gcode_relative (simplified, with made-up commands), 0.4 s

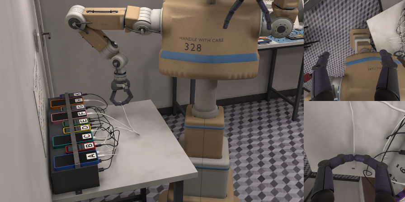R -6 -412 82, -2 -2 -100, 51 -86 1, 0, tips 0 -8 130, 0 6 131. L 255 124 559, 0 0 -100, 0 -100 0, 126, tips 0 75 146, 0 -74 147. Base. Camera 1510 -17 870, -89 -14 -44, -15 99 -2

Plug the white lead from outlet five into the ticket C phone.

T1 G91 G1 X82.8 Y-22.0 Z27.7 A0.3 B0.1 C23.1 S0.0
T1 M100 (thumb) 0.0 2.0 -1.0
T1 M100 (index) 0.0 -4.3 -2.7
